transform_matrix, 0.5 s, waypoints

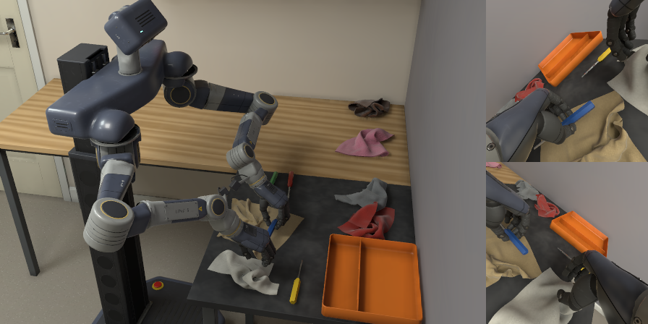R 447 -169 73, -1 14 -99, 97 26 3, 27, tips 15 26 124, 21 68 125, 4 68 125, -13 69 121, -27 71 109. L 452 13 48, 3 -4 -100, -99 15 -3, 12, tips 17 -33 124, 21 -61 126, 4 -60 125, -13 -55 121, -28 -56 110. Base. Camera 761 -1295 1129, -25 81 -54, 96 29 -1
right matrix: -0.262 0.965 -0.012 0.447 0.955 0.260 0.142 -0.169 0.140 0.026 -0.990 0.073; gripper: 0.027; thumb: 0.015 0.026 0.124; index: 0.021 0.068 0.125; middle: 0.004 0.068 0.125; ring: -0.013 0.069 0.121; little: -0.027 0.071 0.109
left matrix: -0.154 -0.988 0.026 0.452 -0.988 0.153 -0.038 0.013 0.034 -0.032 -0.999 0.048; gripper: 0.012; thumb: 0.017 -0.033 0.124; index: 0.021 -0.061 0.126; middle: 0.004 -0.060 0.125; ring: -0.013 -0.055 0.121; little: -0.028 -0.056 0.110
base: 0.000 0.000 0.000

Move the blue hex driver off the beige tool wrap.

right matrix: -0.260 0.966 -0.012 0.447 0.956 0.259 0.140 -0.168 0.138 0.025 -0.990 0.073; thumb: 0.015 0.025 0.124; middle: 0.004 0.067 0.125
left matrix: -0.036 -0.999 0.037 0.509 -0.999 0.034 -0.037 0.206 0.036 -0.039 -0.999 0.049; gripper: 0.000; thumb: 0.016 -0.056 0.116; index: 0.021 -0.047 0.121; middle: 0.004 -0.053 0.122; ring: -0.012 -0.054 0.121; little: -0.028 -0.055 0.110
